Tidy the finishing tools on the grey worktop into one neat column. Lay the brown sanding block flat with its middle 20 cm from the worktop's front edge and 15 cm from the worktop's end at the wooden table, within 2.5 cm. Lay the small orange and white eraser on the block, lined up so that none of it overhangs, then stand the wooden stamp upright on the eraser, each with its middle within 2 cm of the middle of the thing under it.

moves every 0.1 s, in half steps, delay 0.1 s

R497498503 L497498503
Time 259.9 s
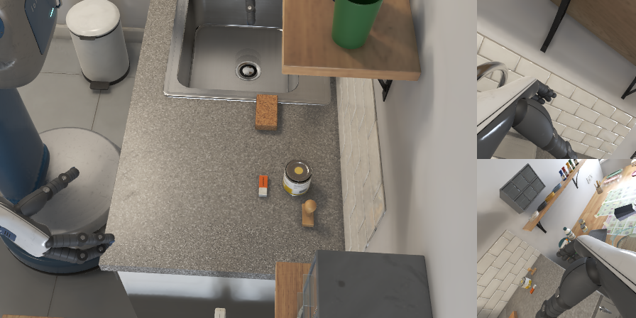C557 R428766389576533557549528418137t521485675i530648677m506649678r482650673l460647646e290814411 L536755531534532412407524473136t521515675i530352677m506351678r482350673l460353646e434803656

R499492503 L499492503
R499478503e503482497 L499480503e501482497
R499462503e502464499 L499462503e499464498
R497450503e501450497 L497448503e500452500
R497444503e503448489 L495444504e506450498
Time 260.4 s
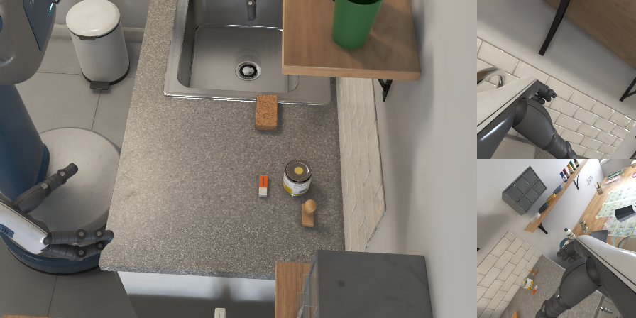C557 R429760389576533557550528418137t521485675i530648677m506649678r482650673l460647646e290811411 L536749531534532412407524473136t521515675i530352677m506351678r482350673l460353646e434799655

R497444503e505450488 L497446503e506452498
R499450503e504454492 L499450503e504454499
R499454503e501456497 L499456503e502456499
R497460503e501460502 L499462503e497460499
R497474503e499470509 L497476503e494472500
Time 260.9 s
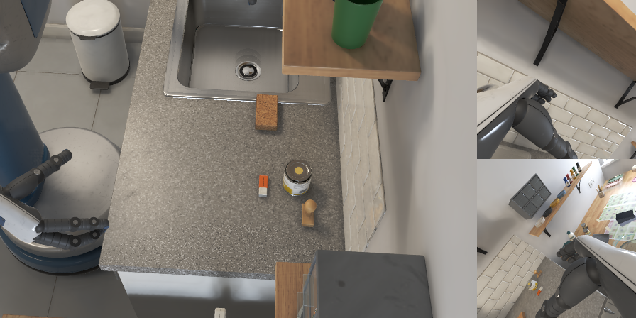C557 R429747389576533557549528418137t521485675i530648677m506649678r482650673l460647646e290798409 L536736531534533412407524473136t521515675i530352677m506351678r482350673l460353646e435787655

hold
hold
R498498501
hold
hold
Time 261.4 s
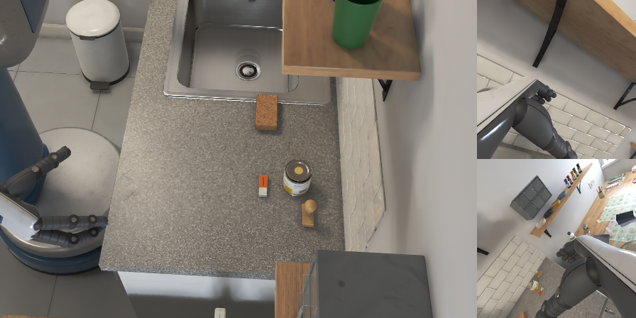C557 R428746389576533557549528418137t521484675i530648677m506649678r482650673l460647646e290794411 L536735531534533412407524473136t521515675i530352677m506351678r482350673l460353646e434783656

Rm500498500
Ri497500500m500479499r500489502l500498501
Ri494500500m500442482r500447494l502472509
Ri493500499m502423449r502412457l508428497
Ri494500499m503438433r503424428l510412459
Rm503471448r502462436l506441434
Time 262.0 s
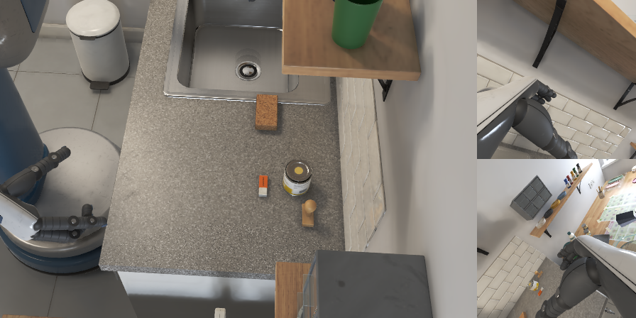C557 R428746389576533557549528418114t521484675i524648677m506591659r483594665l463614655e290794411 L536735531534533412407524473136t521515675i530352677m506351678r482350673l460353646e434783656

Rr501493467l502479446
Rm500499493l500500475
Rm500500498r501500497l502500496
Rr501500497l501500497
Rr501500497
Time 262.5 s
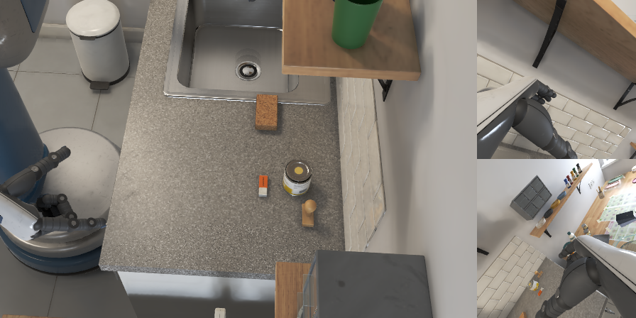C557 R428746389576533557549528418100t521484675i521648676m509562606r486556599l470554588e290794411 L536735531534533412407524473136t521515675i530352677m506351678r482350673l460353646e434783656

Rr500500497
Rr500500497l500501498
hold
Rr500501498
R499498504t500503501i500498501
R509504516492494496500
R520510531484486495500
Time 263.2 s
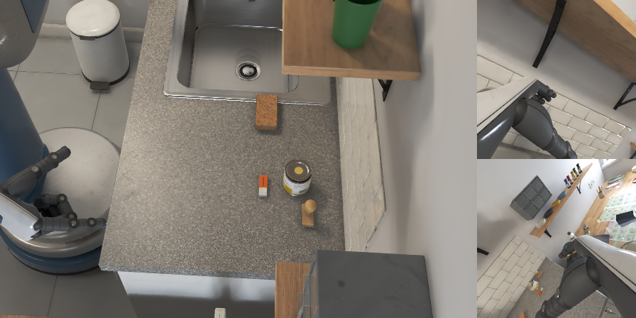C557 R429746389576533557549528418099t521485675i521648676m509562606r486557594l470555585e290794411 L536735531534533412407524473136t521515675i530352677m506351678r482350673l460353646e434783656

R533516544474476491500
R544520553467468487500
R546522555464464484500
R544522553462462485500
R539520553460462485500
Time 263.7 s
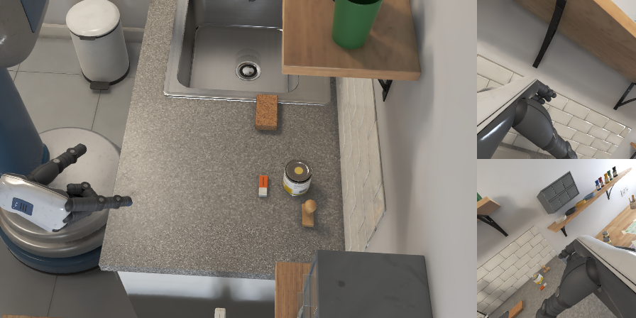C557 R438751401565541564570503428096t522487676i521646677m509562606r486557594l470555585e295798410 L536735531534533412407524473136t521515675i530352677m506351678r482350673l460353646e434783655

R539516551459462483500
R536516549461464483500
R536514548461464483500
R536514548460462485500
R536514548460462485500
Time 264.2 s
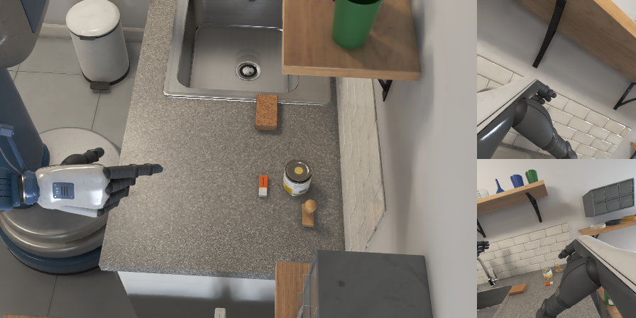C557 R447757414548557567588471461096t522487676i521646677m509562606r486557594l470555585e304798403 L536735531534533412407524473136t521515675i530352677m506351678r482350673l460353646e434783656

R536514548462462485500
R533512546461462483500
R533512546459462483500
R531514547460462485500
R532514549462462485500
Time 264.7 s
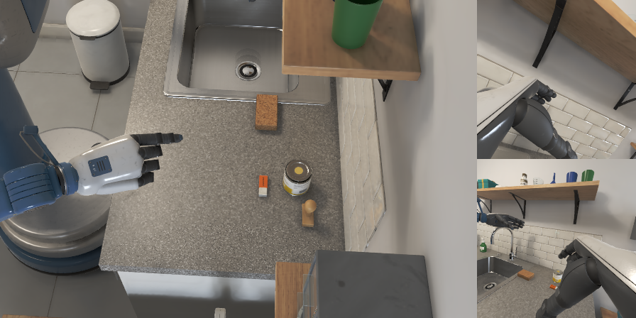C557 R457763426535574557587452508096t522487676i521646677m509562606r486557594l470555585e319793391 L536735531534533412407524473136t521515675i530352677m506351678r482350673l460353646e434783655

R532512549461462483500
R532512549461462483500
R531514551459462483500
R531516551459464483500
R532514551462464485500
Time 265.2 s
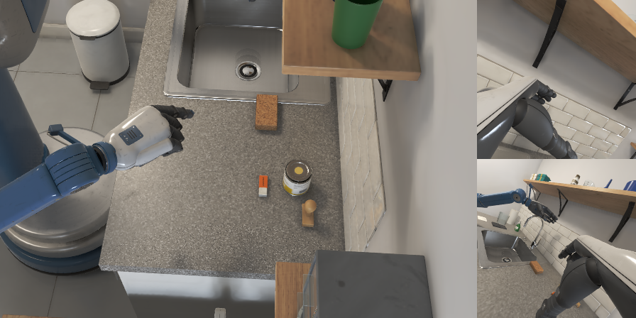C557 R465768437529587539569453555096t522487676i521646677m509562606r486557594l470555585e336783378 L536735531534533412407524473136t521515675i530352677m506351678r482350673l460353646e434783656

R532514551464464484500
R530514549466466485500
R527514546468468485500e573448473
R524512543472472486500e569466487
R523512539475474487500e576514514
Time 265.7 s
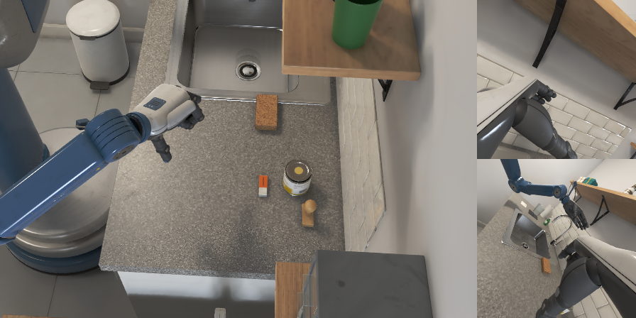C557 R474774449531593518540470587096t522487676i521646677m509562606r486557594l470555585e356766367 L536735531534533412407524473136t521515675i530352677m506351678r482350673l460353646e434783656

R526516544476474489500e593560544
R533520553471472488500e609580567
R540522561469470487500e613560566 L499498503
R548526573474474489500e608538559
R552532580481482491500e602528558
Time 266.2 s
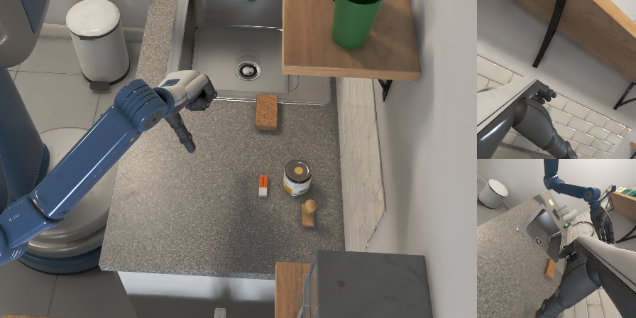C557 R483780460539592503514491599096t522487676i521646677m509562606r486557594l470555585e379777377 L536735531534533412407524473136t521515675i530352677m506351678r482350673l460353646e434783655

R557534583490490495500e589532564
R560534584
R562536584
R559538582
R560540580
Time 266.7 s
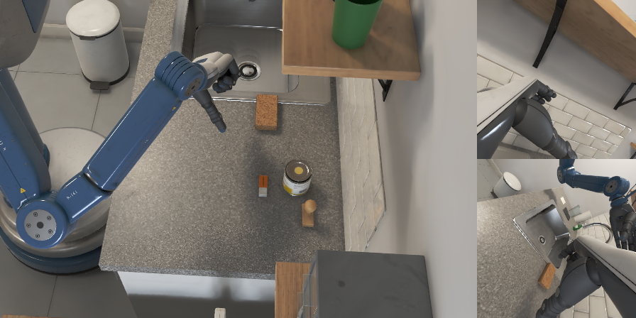C557 R499790482542591497504501600096t522487676i521646677m509562606r486557594l470555585e402785394 L536735531534533412407524473136t521515675i530352677m506351678r482350673l460353646e434783655

R561544575
R561554567
R559564555
R552574534e514530550
R545574515
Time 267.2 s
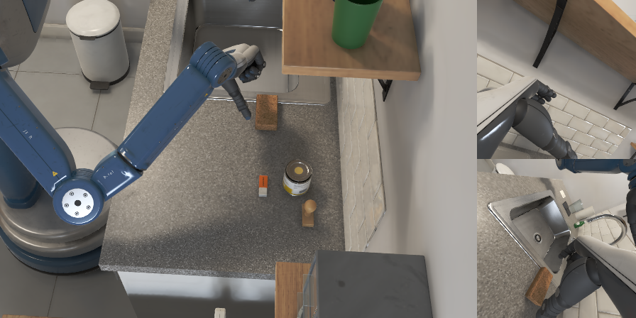C557 R516804501542591497504501600096t522487676i521646677m509562606r486557594l470555585e415790411 L536735531534532412407524473136t521515675i530352677m506351678r482350673l460353646e434783655

R530562503
R518542497
R507518496
hold
R497498499
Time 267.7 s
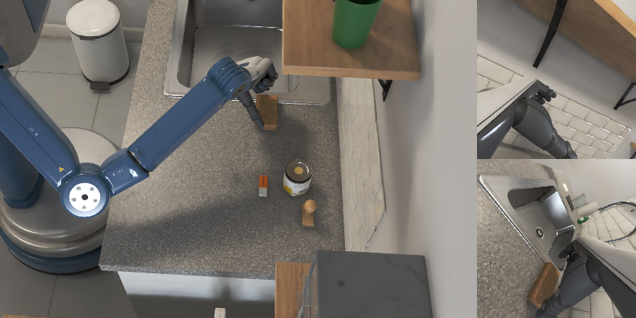C557 R524817503542591498504501600096t522487676i521646677m509562606r486557594l470555585e415795417 L536735531534532412407524473136t521515675i530352677m506351678r482350673l460353646e434783656

hold
hold
hold
R496496499
hold
R497496499
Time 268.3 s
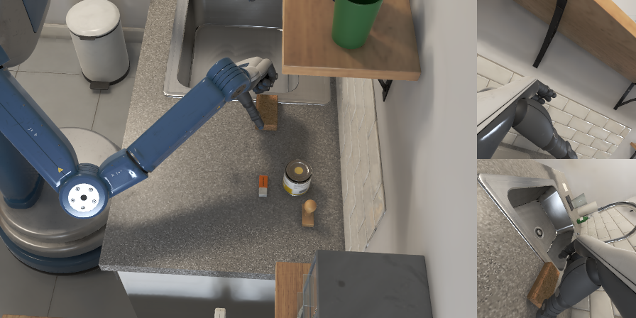C557 R524817503543590498504500600096t522487676i521646677m509562606r486557594l470555585e415795416 L536735531534532412407524473136t521515675i530352677m506351678r482350673l460353646e434783656

hold
R497498499
Rt500501500i500496501
R499500498t500504500
R501504497500502500500t500505501i500492502m500500499r500500499l501500499
R501508496t500502500i500499500l501500500
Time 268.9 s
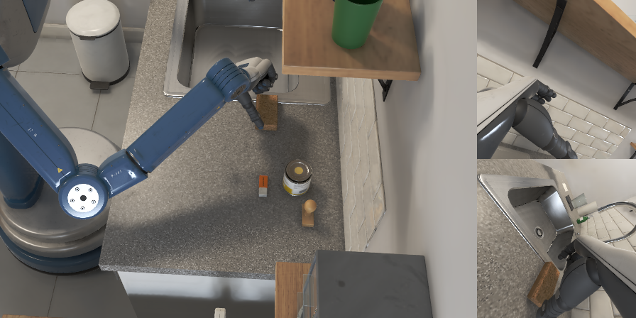C557 R524817502543590498505500600091t522490676i521642678m509562606r486557594l470555585e415795416 L536735531534532412407524473136t521515675i530352677m506351678r482350673l460353646e434783656

R501508496500502500500i500501500
R503508497
R504508499500502500500
R502508499
R502508499500502500500
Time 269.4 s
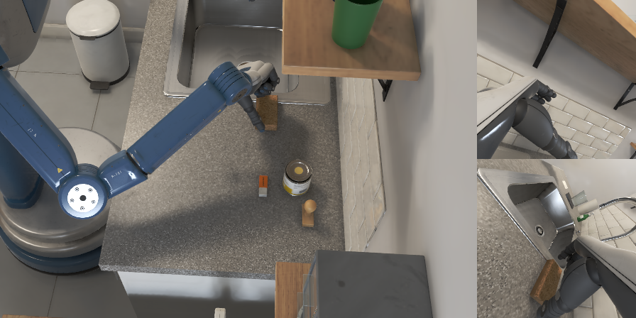C557 R525820502542591497506500600090t522491676i521642678m509562605r486557594l470555584e414795416 L536735531534532412407524473136t521515675i530352677m506351678r482350673l460353646e434783656

R502508499
R504508499
R504506499
R502506499
R502508499
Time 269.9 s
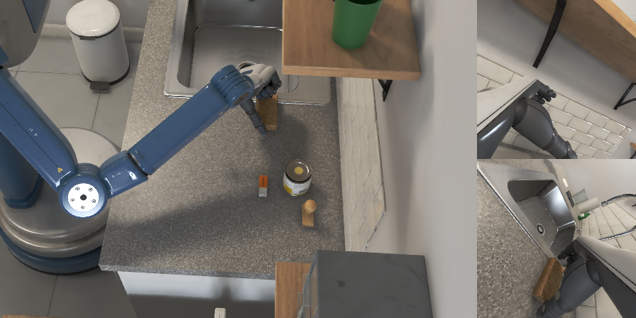C557 R526823501542591497507500600090t522491676i521642678m509562605r486557594l470555584e414796417 L536735531534532412407524473136t521515675i530352677m506351678r482350673l460353646e434783656

R502508499
R502508499
R502508499
R502508499
R502508499
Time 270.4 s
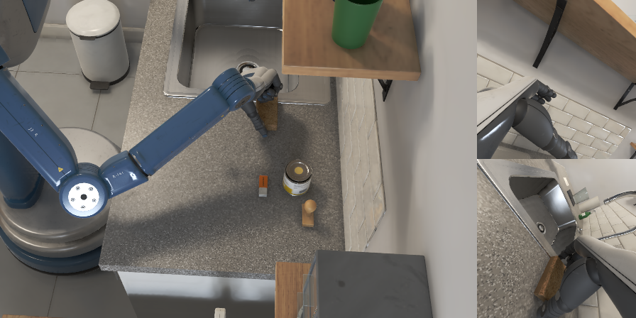C557 R527826501542591497507500600090t522491676i521642678m509562605r486557594l470555584e414797418 L536735531534532412407524473136t521515675i530352677m506351678r482350673l460353646e434783656

R502508499
R500510500
R500510500
R498510501
R497496499
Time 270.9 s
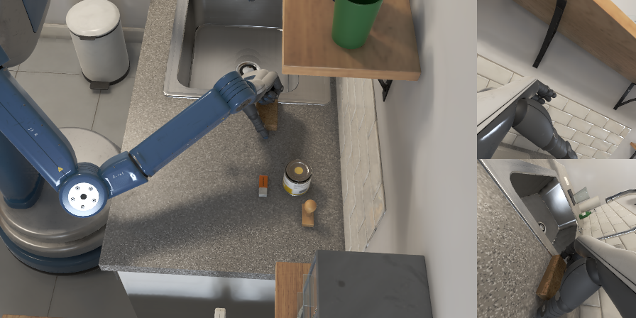C557 R528828501543590498507499600090t521491676i521642678m509562605r486557594l470555584e414797418 L536735531534532412407524473136t521515675i530352677m506351678r482350673l460353646e434783656

hold
hold
hold
Ri501499500
hold
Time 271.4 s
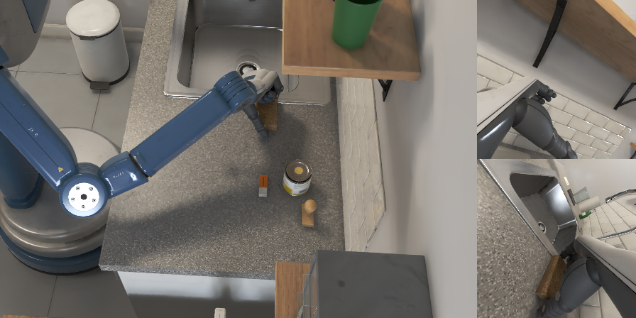C557 R528828501542591497507500600090t521491676i521643678m509562605r486557594l470555584e414797418 L536735531534532412407524473136t521515675i530352677m506351678r482350673l460353646e434783656

Rt500505500i501497500
Rt500506500i500494500
Rt500506500
Rt499506500i500493500
Rt500506500i501493500
Rt500506500i501492501
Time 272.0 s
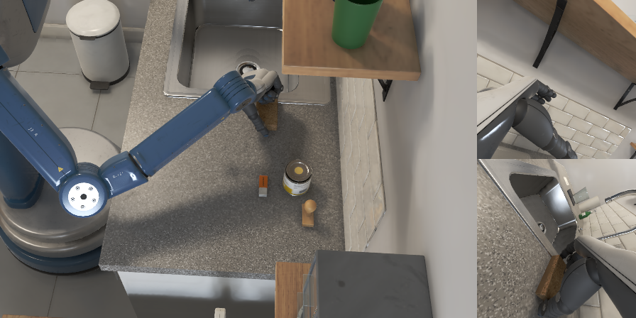C557 R528828502542591498507499600081t522498676i520638677m509562605r486557594l470555584e414797418 L536735531534532412407524473136t521515675i530352677m506351678r482350673l460353646e434783656

Rt500506500i501492501
Rt500506500i501491501
Rt500505500
Ri501494501
Rt500511501i501488502m500500496r500501497l500501497
Rt500518501i501481502r500500496l501500496
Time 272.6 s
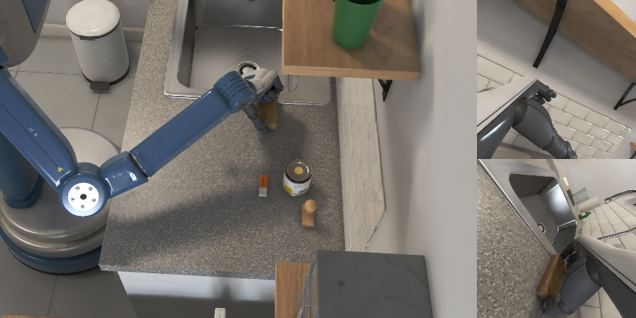C557 R528827502542590498507499600072t522505676i521633677m509562605r486557594l470555584e414797418 L536735531534532412407524473136t521515675i530352677m506351678r482350673l460353646e434783656

R499496498t501519500i502479501m500500495r500500496l501501496
R499484498m500500495r500500496l501501496
R494470494r500500496
R484456482i501481501m500500496r500500496l500501497
R469456461m500500496r499501496l500501497
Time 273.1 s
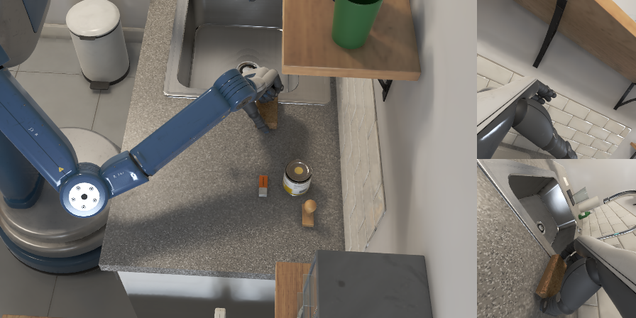C557 R528825501542591497507500600070t522505677i522631678m509562598r486557588l470557579e414796417 L536735531534532412407524473136t521515675i530352677m506351678r482350673l460353646e434783655

R456468438
R446482420m500500496r500501496l500501497
R442492413m500500496r500501496l500501497
R440498414
R440500416m500501497r499502498l500501498
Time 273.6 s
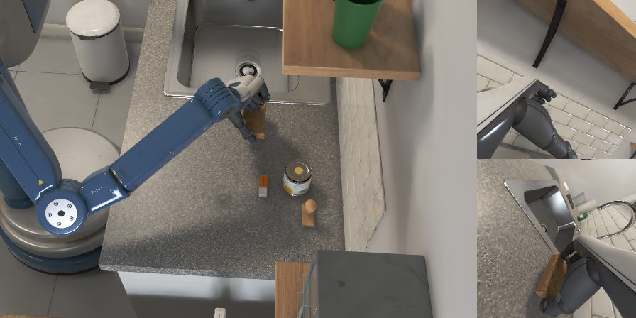C557 R517818484543590497507500600070t522505677i522631678m509562592r486558582l469559574e403793403 L536735531534532412407524473136t521515675i530352677m506351678r482350673l460353646e434783656

R440500416
R440502416e431480446
R440502416t501519500m500501500r500502499e430476449
R440502416e430470449
R440500414e430462449
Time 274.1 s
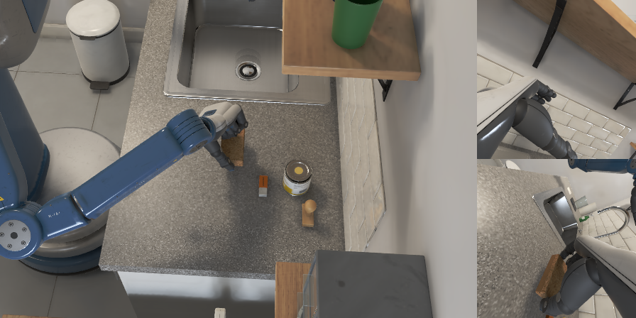C557 R502818462543590497507499600071t522505677i522631678m509563589r486560580l469560572e383787386 L536735531534532412407524473136t521515675i530352677m506351678r482350673l460353646e434783656

R440500414
R440500416
R440500416
R442502415
R443504417
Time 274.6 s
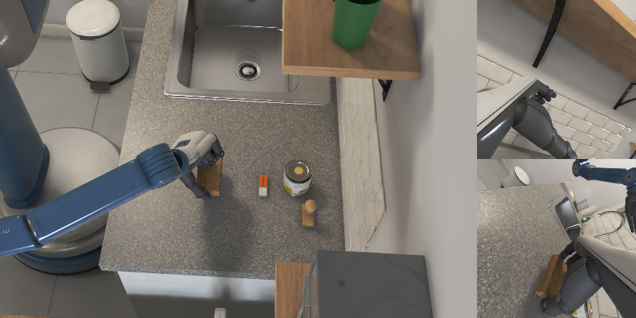C557 R486818439543590498507499600071t522505677i522631678m509564589r486561579l469560572e361774372 L536735531534532412407524473136t521515675i530352677m506351678r482350673l460353646e434783656

R445508425
R450516434
R463524449
R478530469
R490526488
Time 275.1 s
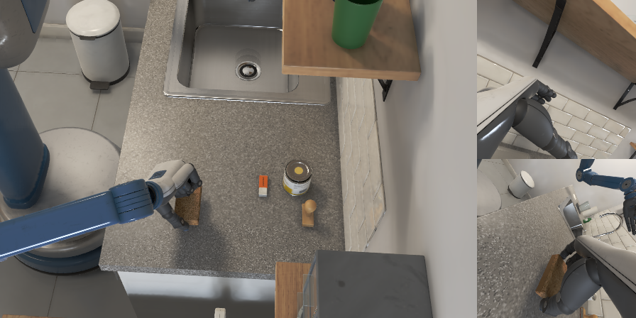C557 R474821420543590498507499600071t522505677i522631678m509564589r486561579l469560572e344763365 L536735531534532412407524473136t521515675i530352677m506351678r482350673l460353646e434783656

hold
hold
hold
hold
hold
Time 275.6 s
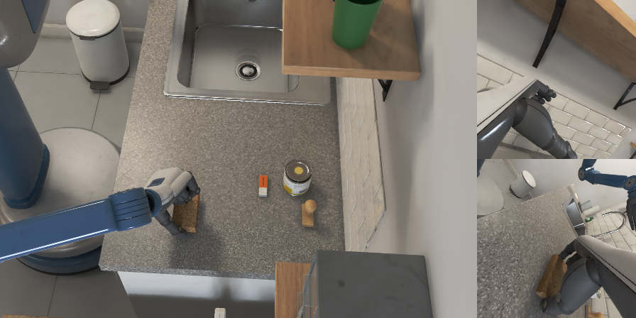C557 R473825419542591497507500600071t522505677i522631678m509564589r486561579l469560572e343763366 L536735531534533412407524473136t521515675i530352677m506351678r482350673l460353646e434783656

hold
R497498505t502519500i500482501
hold
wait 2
R498498501
R501500497
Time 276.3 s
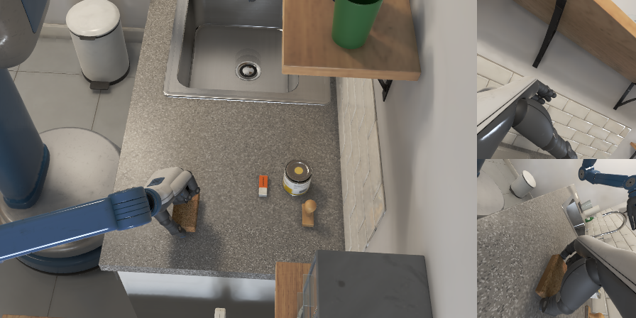C557 R473825419542591497507500600071t523505677i521631678m509564589r486561579l469560572e343764366 L536735531534532412407524473136t521515675i530352677m506351678r482350673l460353646e434783656

R503504497
R501506497
R499508498
R500508500
R499508503
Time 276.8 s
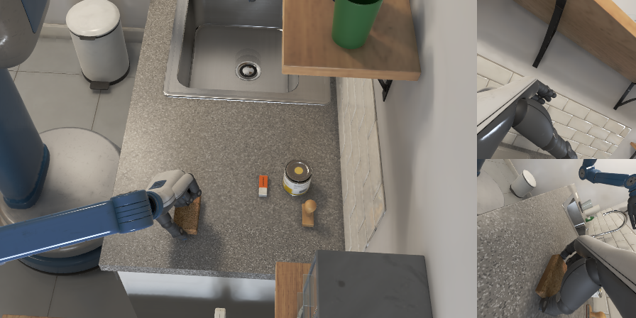C557 R474827418542591497507500600071t523505677i521631678m509564589r486561579l469560572e344765366 L536735531534533412407524473136t521515675i530352677m506351678r482350673l460353646e434783656

R496496501
hold
hold
R499498503t499519500
hold
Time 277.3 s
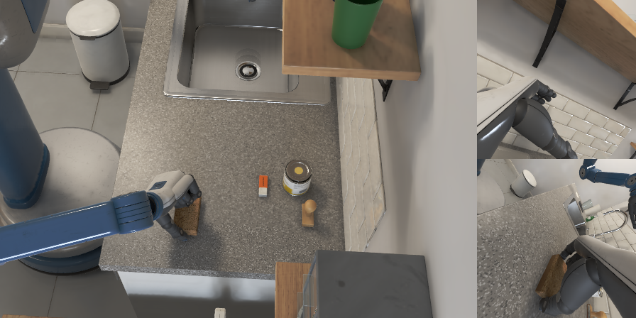C557 R474827418542591497508500600071t523505677i521631678m509564589r486561579l469560572e344765366 L536735531534533412407524473136t521515675i530352677m506351678r482350673l460353646e434783655

hold
Rt500514500i501486501
R499494503t500505500i500495500
Rt501500500i500501500
R497494503t501499500
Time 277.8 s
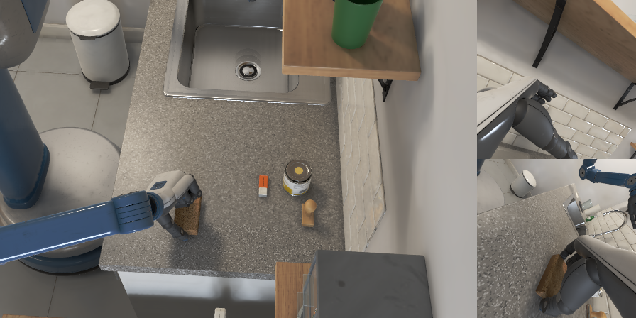C557 R474827418542591497507500600072t522505676i521632678m509564589r486561579l469560572e344765366 L536735531534533412407524473136t521515675i530352677m506351678r482350673l460353646e434783656

R496494501i500501500
R496490501t500499500
R497478503t500497500i500502500
R497462503t499491500i500506500m500499505r500499502l501498503
R496452501t499490500i501508500m500499508r500499505l500498505
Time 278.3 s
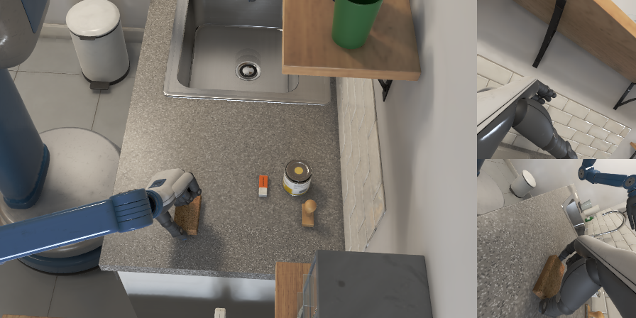C557 R474824418542591497507500600076t523502676i521635678m509564589r486561579l469560572e344764366 L536735531534533412407524473136t521515675i530352677m506351678r482350673l460353646e434783656

R498454501t499493500i501504500m500499508r500495507l501497508
R497470503t500498500i501500500m500500509r500498509l501498507
Rm500499508r500500506l500500504
Rt500501500r500501505l500500502
Rm500499503r500500503l500500502
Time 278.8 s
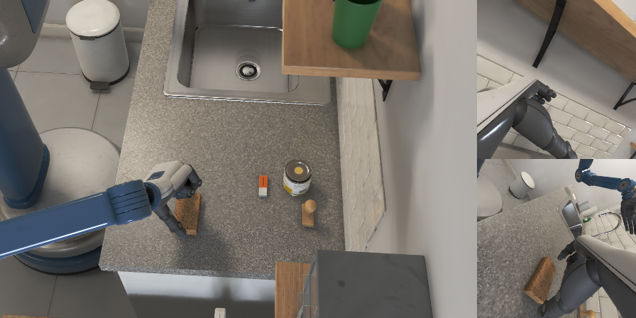C557 R474817418542591497507500600086t522493676i522639678m509562603r486558590l469556581e344760364 L536735531534533412407524473136t521515675i530352677m506351678r482350673l460353646e434783656

hold
Rt500499500i500501500m500500501
Rt500496500i500504500r500500501
Rt500493499i500507499l501500501
Rt500492499i500507499r500500501
Rl501499501
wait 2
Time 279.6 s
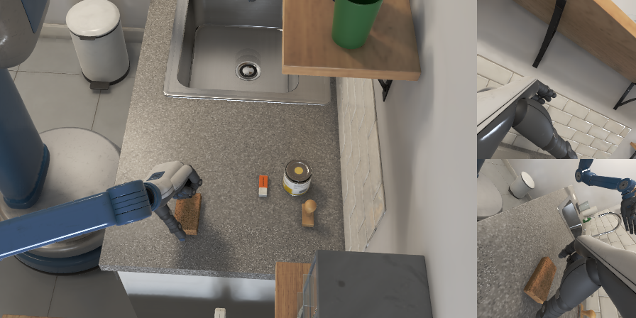C557 R474817418542591497507500600099t521485675i521648676m509562605r486557593l470556584e344760364 L536735531534533412407524473136t521515675i530352677m506351678r482350673l460353646e434783656

hold
R516492510t500506501i500499500
R533488519t500509501i500496501
R550488526t500511501i500493502e560554523
R558494530t500510500i500490501e569590546
R563500535t500511500i500489501e579600559
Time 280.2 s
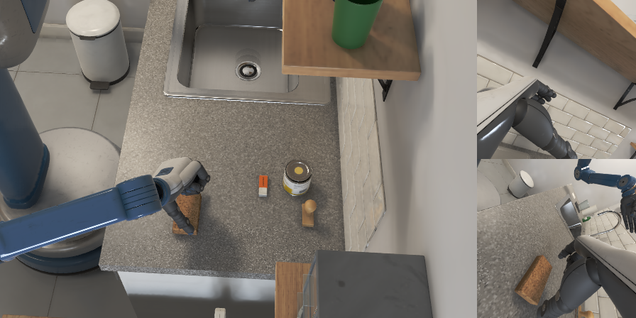C557 R480816421542591497507500600088t522493677i522644677m509562605r486557594l470555584e351764366 L536735531534533412407524473136t521515675i530352677m506351678r482350673l460353646e434783655

R573500540499498498500t500511500i500489500e590576554
R583502545t500511500i500490500e601550548
R593502549499498498500t500511500i500490500e607538548
R595504550t500505500i500490500e607532555
R592508547t500504500i500491500
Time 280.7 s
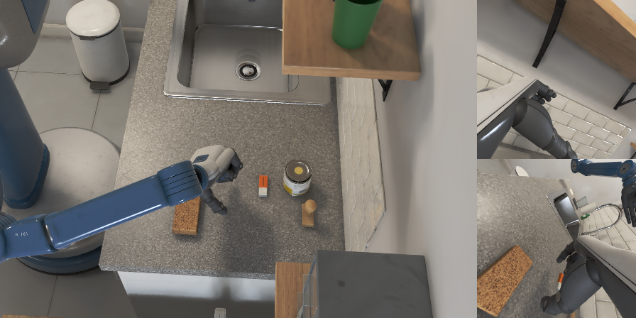C557 R501817431541591498505500600063t522510677i522626678m509562605r486557594l470555584e375782379 L536735531534533412407524473136t521515675i530352677m506351678r482350673l460353646e434783655

R584514541499500498500t500503500i500496500
R561522529t499500500
R536526516t500506500i500494500m500500499r500500499l500501499
R514518504t500501500i500498500m500500501r499500500l500500501
Rt500507500i500494500m500500499r500500499l500500499
